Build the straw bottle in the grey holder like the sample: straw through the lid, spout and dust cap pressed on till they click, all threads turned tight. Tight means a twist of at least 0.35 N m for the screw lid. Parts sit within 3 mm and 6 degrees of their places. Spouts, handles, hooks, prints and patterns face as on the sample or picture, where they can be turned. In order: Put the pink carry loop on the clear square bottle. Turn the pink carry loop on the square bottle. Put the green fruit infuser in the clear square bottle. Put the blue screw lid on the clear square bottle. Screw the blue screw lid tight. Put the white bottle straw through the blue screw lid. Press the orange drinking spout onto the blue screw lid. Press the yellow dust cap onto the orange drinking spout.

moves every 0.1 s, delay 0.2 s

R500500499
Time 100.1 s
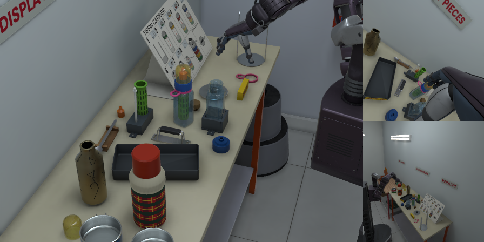C537 R535694588500600500415500552080t513490603i518589604m503590605r489590602l476588586e611650616

hold
Ri501500500r500491501l500498501
R499500498m501500500r500464495l502480506
Ri502500500m502500500r502446473l505455497
Rr502457456l506449473
Rl503468461
Rl502489471
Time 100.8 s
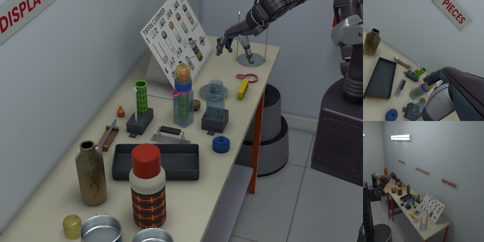C537 R535694588500600500415500552080t513490603i519589604m505590605r490543587l479554589e611650616

Rl501499488
Rr500500496l501500495
Rr500501497l500501497 B505498499
Rl500501497 B517494496
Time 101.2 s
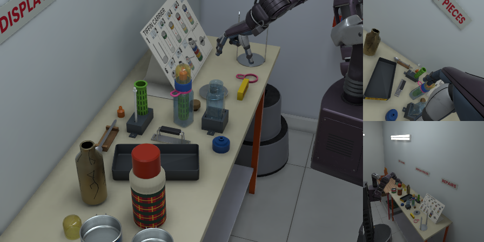C537 R535694588500600500415500552080t513489603i520589604m505590605r491533559l482532553e611650616

Rr500500499 B531488493
B542484490
B545482489
B540484490
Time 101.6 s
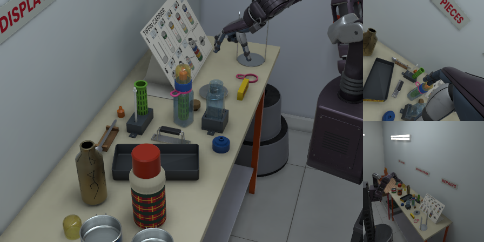C537 R530694596499600500415499553080t513489603i520589604m505590605r491534556l482533550e604650626

B529489494
B513495497
hold
hold
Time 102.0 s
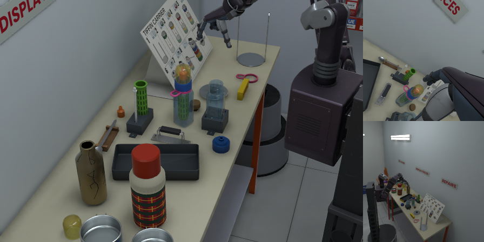C537 R520695614500600499417500556080t513489603i520589604m505590605r491534556l482533550e598650637

hold
hold
hold
hold
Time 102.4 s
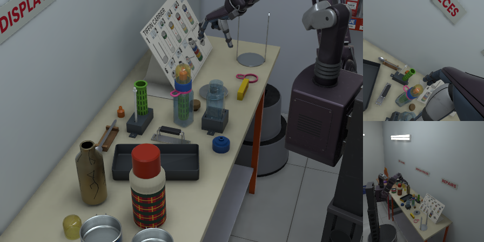C537 R522694611500600500417500556080t513489603i520589604m505590605r491534556l482533550e598650637

hold
R507506513500502500500t500504501i500495501m500495500
R513514530500505500500t500505501i500492501
R516523540500507500500t500504501m500495500
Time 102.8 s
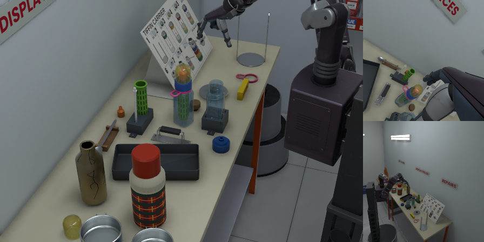C537 R522695612500600500417500556080t513489603i520589604m505589605r491534556l482533550e600651638

R517528541500508500500t500506500i500496500m500495500e519514522
R516530540500508500500m500495500e519515521
R516530538501509500500t500511501i500495500m500495500r500500499
R516531538501509499500t500502500i500499500m500499500
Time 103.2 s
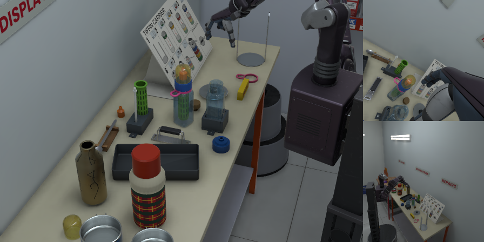C537 R528705629499600499423500564072t513497605i520580605m505582605r491534556l482533550e608657648

R516532539500509499500t500499500i500501500m500499500
R516532539500509500500
R516532539501508500500i500501500e517523518
R516532538501508500500e516528520
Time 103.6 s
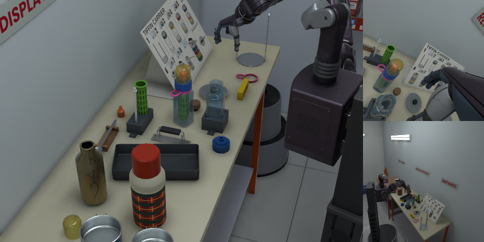C537 R535718646500600499432500573067t513500605i520579605m505580605r491534555l482533550e615666658

R516532537501509500500e516535522
R516532538501509500500
R516533539500509499500
R516532538500509499500
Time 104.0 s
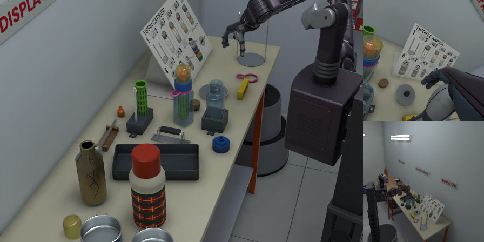C537 R542732663499600500441500581068t513499605i520580605m505579605r491534555l482533550e621679666

R516532538501509500500e516535512
R516533537501508500500e516539511
R516534538501508500500e516540509
R515534538501509500500e514538506
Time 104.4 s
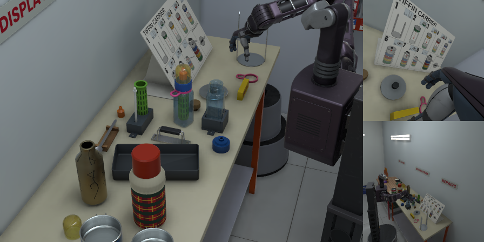C537 R549745679500600500452500588068t513499605i520580605m505579605r491534555l482533550e628693671

R516533538501509500500e513532503
R515533537500509500500e509527502
R515534537500509500500e505523502
R515536536501509500500e504519501
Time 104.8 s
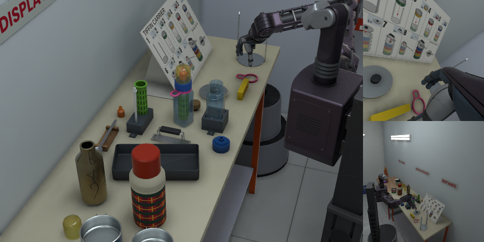C537 R556760695500600500463500593068t513499605i520580605m505579605r491534555l482533550e633707673

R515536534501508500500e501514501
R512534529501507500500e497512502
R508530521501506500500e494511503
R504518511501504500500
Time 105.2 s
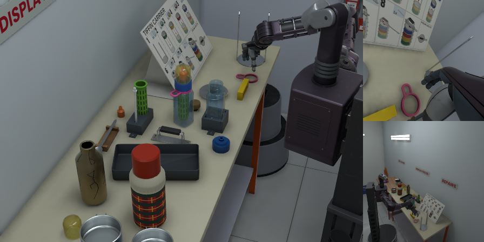C537 R563775711501600500475500597068t513499605i520580605m505579605r491534555l482533550e633714673

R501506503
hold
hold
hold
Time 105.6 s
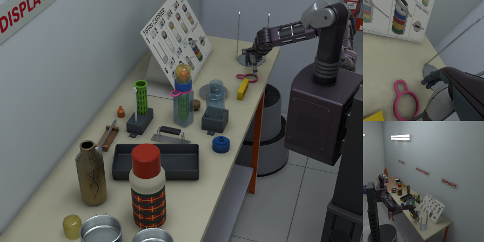C537 R564782715501600500480500598068t513499605i520580605m505579605r491534555l482533550e631715674

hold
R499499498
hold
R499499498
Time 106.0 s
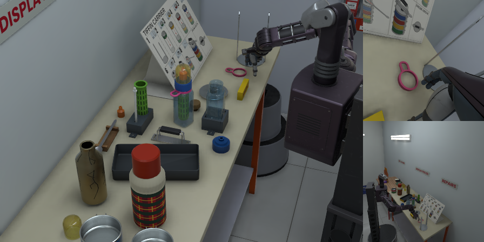C537 R564782715501600500480500598068t513499605i520580605m505579605r491534555l482533550e631715674

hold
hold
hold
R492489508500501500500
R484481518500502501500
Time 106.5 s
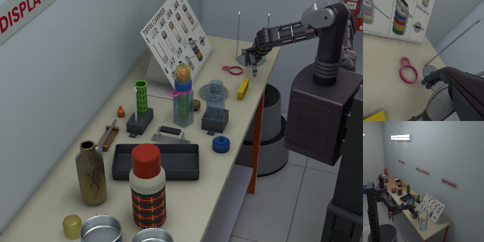C537 R564781715501600500480500598068t513499605i520580605m505579605r491534555l482533550e631715674

R475485527500503500500
R472496531500503500500
R475509526500503500500
R482517519
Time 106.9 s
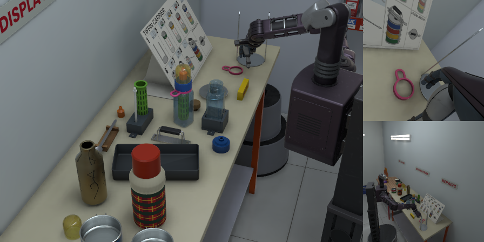C537 R555777725500600500483500599068t513499605i520580605m505579605r491534555l482533550e620713676

R492514509
R498505502
hold
hold
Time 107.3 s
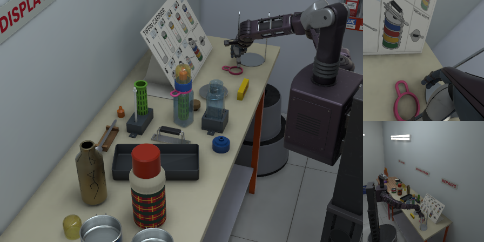C537 R551782731500600500485500599068t513499605i520580605m505579605r491534555l482533550e611715677

hold
R500499499500501500500
R500501499
R500508496
R499516494499500500500
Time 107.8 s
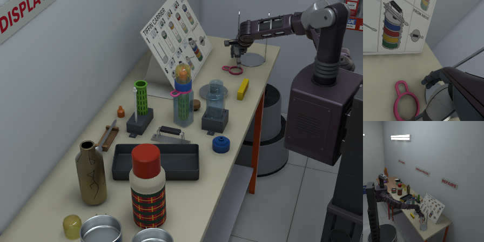C537 R551782731500600500485500599068t513499605i520580605m505579605r491534555l482533550e611716677

R499519495
R500516498e495505500
R501512499e495501500
R500508498e496502500
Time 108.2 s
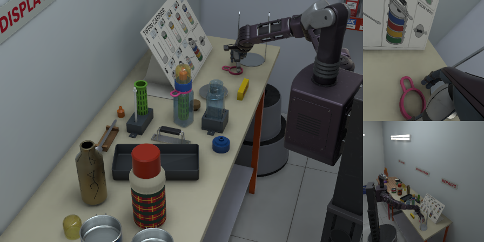C537 R550788729500600499485501599068t513499605i520580605m505579605r491534555l482533550e610718677

R500504498
hold
R500501499
Rm500500501
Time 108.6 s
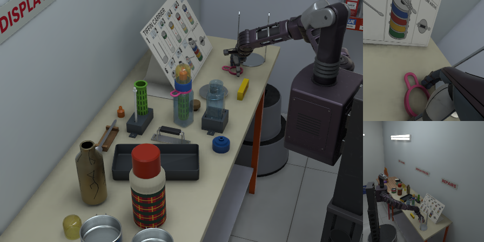C537 R550791729500600499486501599068t513499605i520580605m505580605r491534555l482533550e609718677

hold
Rt500505500i500495500m500495500
R500500499
R500499499t500505500i500495500
Rt500505500i500495500m500495500
Rt500505500i500495500m500495500
Rt500504500i500495500m500495500
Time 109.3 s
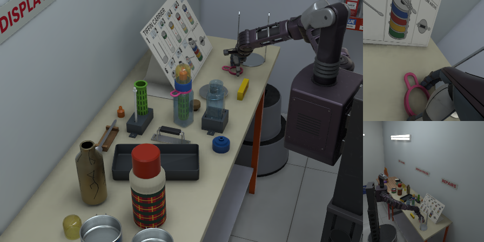C537 R550791729500600499486501599058t513504605i520574605m505576605r491534555l482533550e609718677

Rt500499500i500501500m500495500
Rt500504500i500499500m500499500
Rt500511500i500496500m500497500r500500499l500500499
Rt500517499i500493500m500495500r500500497l500500498
R501499499i499492500m500493499l501500498
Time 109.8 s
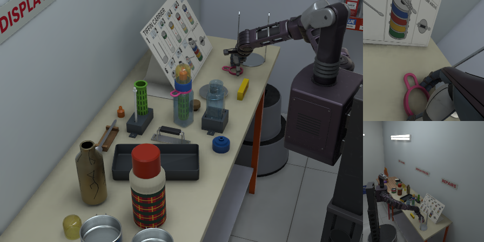C537 R550791729500600499486501599053t513506605i520572605m505572605r491534555l482533549e609718677

Rt501516499i499491500m500492499l501500498
Rr500500498l501500498
Rr500500498
Rr500500498l500500498
R500496498
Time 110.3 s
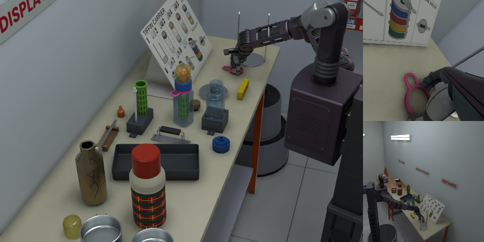C537 R551791729500600499486501599052t513507605i520571606m505572605r492533551l483533546e609718677

R499480496500501500500i499492499r500500498l500500498
R498463493500502500500
R497453485500503500500
R495451478500504500500
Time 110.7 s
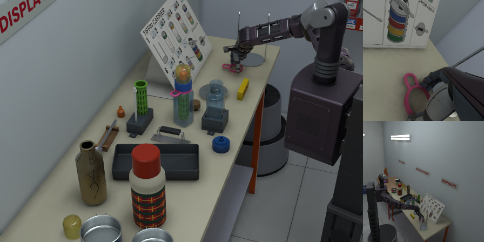C537 R550783728500600499487501599052t513507605i520571605m505572605r492533549l482533544e611715677

R493453471500505500500r500501499l500501499e508480498
R491458465500505500500
R489462459500505499500e498478497
R488466456500504499500e493473496
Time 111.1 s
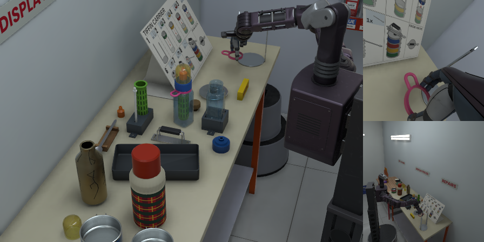C537 R547764717499600499493501600052t513507605i520571605m505572605r492534548l482534543e615708676

R487469454500504500500e487461492
R487472452500505500500r500501499l500501500e481452487
R487475451499505499500e477451483
R487477450499505499500e475453479
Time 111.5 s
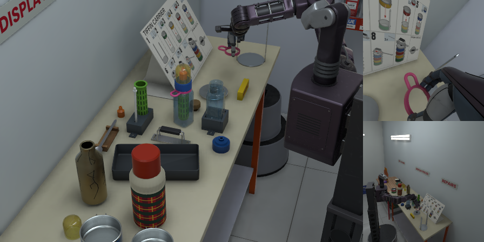C537 R542752699499600500499500600052t513507605i520571605m505572605r492534548l482534543e610693673

R487479450500505500500e474457476
R487480449500505500500r499501499e473461473
R487482449499505499500e472465471
R487483448499505499500e472468468
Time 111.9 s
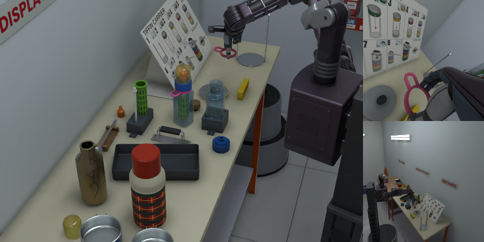C537 R537743679499600500506500600052t513507605i520571605m505572605r492535547l482535543e599675663

R486485447500505500500e471467461
R486488447500505500500e470467454
R485493446500505500500e469473453
R486499448500505500500e470484460
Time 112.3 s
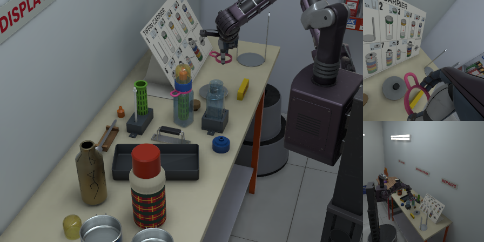C537 R531737657500600500513500599052t513507605i520571605m505572605r491536547l482535543e587661647

R489512458499504500500e472497473
R492521472499503500500
R496517486
hold
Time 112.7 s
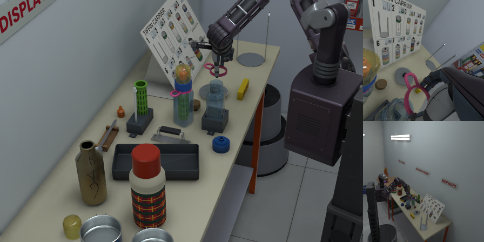C537 R526740640500600500520500598052t513507605i520571605m505572605r491536547l482535543e575658634

hold
hold
R499502500
R499506500499500500500
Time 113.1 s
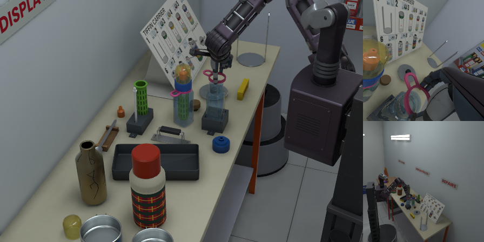C537 R526742639500600500520500598052t513507605i520571605m505572605r491536547l482535543e573659634

R499509500
R500510500t502516499
R500510499
R500510498
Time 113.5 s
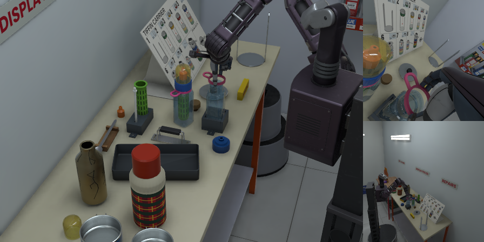C537 R526746640500600499520501598052t513507605i520571605m505572605r491536547l482535543e572660635

R500513499
R500515499
R500515499
R500513498
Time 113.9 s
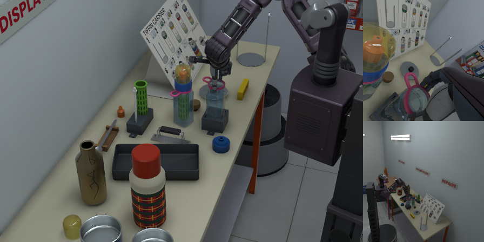C537 R526751640500600499520501598051t514507605i520571605m505572605r491536547l482535543e569663636

R500508498
hold
hold
hold
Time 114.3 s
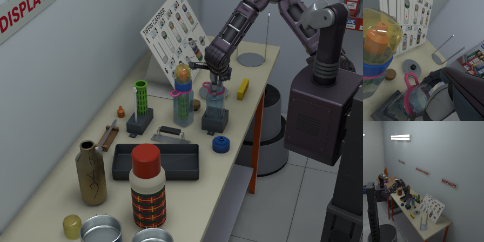C537 R526755639499600499520501598051t514507605i520571605m505572605r491536547l482535543e567664636

hold
R500499499t500508500i499496500m500496500
R500498500t500501500i500500501m500499500
Rt500498500i500502500m500502500
R500498499t500496500i500504500m500504500
Rt500492500i500509500m500509500r500500501l500500501
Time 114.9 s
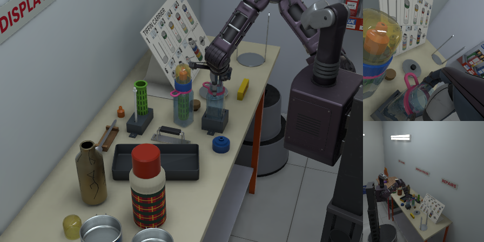C537 R526754640500600499520501598054t514506605i520572606m505572605r491536547l482535543e567664636

Rt499493500r500498505l500500503
Ri500504500m500504500r500499504l501498504
R500496499r501498504l500499502
R500490498r500500504l501498503
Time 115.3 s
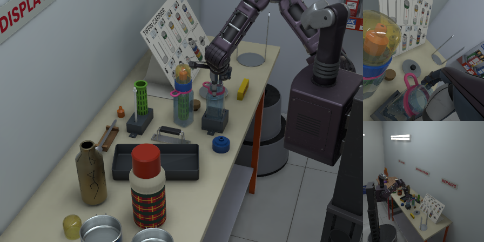C537 R526754640500600499520501598070t513498605i520581606m505581605r491534550l481535545e567664636

R500488498500489500500r500500504l501499503
R500493499500470500500t500501500e521498519
R501498499500455500500e528502529
R501500499500450500500l500500501e534512540
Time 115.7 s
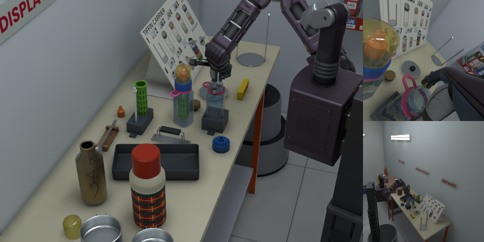C537 R526751639500600499508501600070t513497605i520580606m505581605r492534554l482533549e572663639

R500500498500448500500e540524550
R500500498500449500500e544539555
R500499499500449500500e547550554
R500500500500449500500e547554545
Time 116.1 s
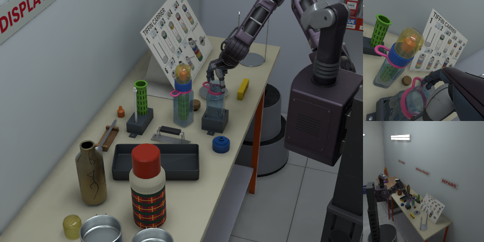C537 R526751639501600499441502580069t513498605i520580606m505580605r492534555l482533550e587672658

R500500500500450501500
R500500499500450501500
R499502498500460501500
R499508499500479501500e508516507
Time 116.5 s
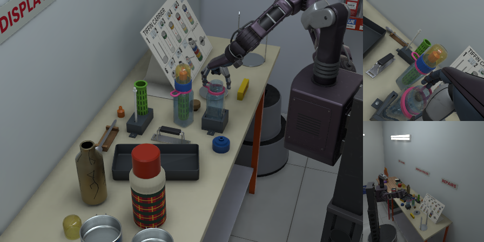C537 R526751640501600500402501520069t513498605i520580606m505580605r492534555l482533550e604688671

R499510499500493501500e503516506
R500507499
hold
hold
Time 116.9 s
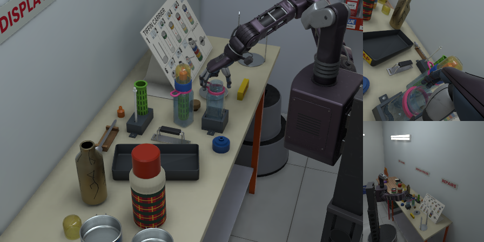C537 R526753639500600500400500492069t513498605i520580606m505580605r492534555l482533550e606693673

Rt500503500i500497500m501496500
Rm501495500
R500501499t500503500i500497500m500495500
Rt500503500i500497500m500495500
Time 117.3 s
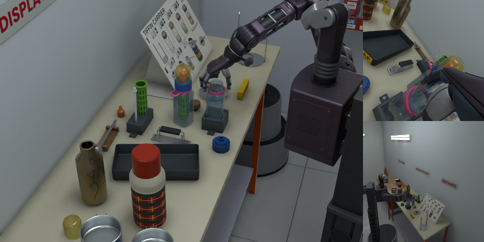C537 R526754639500600500400500492064t513501605i520578606m505577605r492534555l482533550e606693673

R500500499i500497500m500495500
Rt500503500i500497500m500495500
Ri500497500m500495500
Rt500503500i500497500m500495500
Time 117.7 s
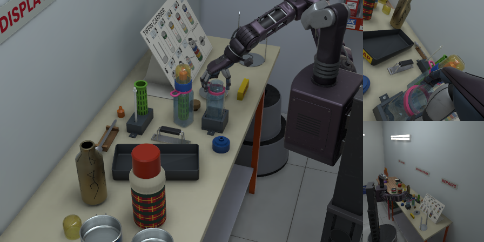C537 R526754639500600500400500492057t513504605i520575606m505572605r492534555l482533550e606693673

Rt499498500i500496500m500500499
Rm500501500
Ri500496500
Rt500498500i500496500
Ri500499500
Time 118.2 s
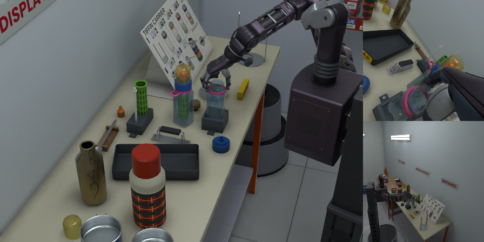C537 R526754639500600500400500492056t512502605i520571606m505571605r492534555l482533550e606693673

Rt500504500i500499499m500497499
Rt501511500i499496499m500494499r500500498l500500498
Rt501516500i499494500m500492499l501500498
Ri499493500r500500498
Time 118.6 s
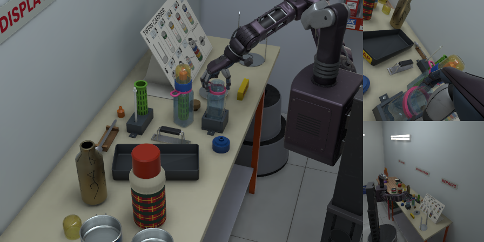C537 R526754639500600500400500492055t512502605i520569605m505570605r492534555l482533550e606693673

Rt500514499i500491499m500492498r500500498l501501498
R500501499t500514499r500500498
Rm500492499r500500498l500500498
R500502499500502500500m500494499r500500498l500500498
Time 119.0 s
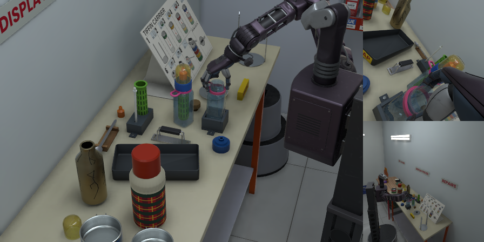C537 R526754639500600500400500492051t512504605i520568605m505568605r492534552l483533547e606693673

R500502499500514500500
R500501499500528500500t501516500i499493500r500500498l500500498
R500501499500536500500
R500501499500538500500t503515500m499493499r500501498l500501498
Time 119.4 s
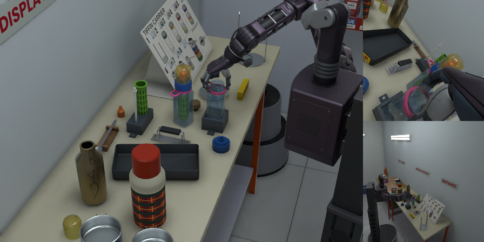C537 R526754639500600500400500505052t511504604i521568605m506568605r492534550l482533545e604693673

R500501499500539500500e469488490
R499501499500539500500e465477483
R500501498501538500500e463468476
R500501498501536500500r500501499l500501500e464466470
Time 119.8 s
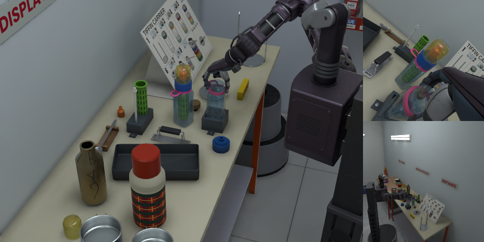C537 R526754639500600499417500556052t512504605i520569605m505569605r492535548l482534543e592688669

R500501499501525500500
Re490490490
hold
hold
